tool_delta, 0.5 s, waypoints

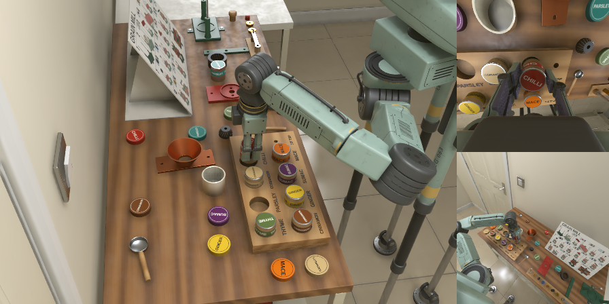R 61 880 931, -2 99 13, -14 -13 98, 44. Base. Camera 1817, 1 70 72, 100 -1 0

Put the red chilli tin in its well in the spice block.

R501499505500500500491 B500500500
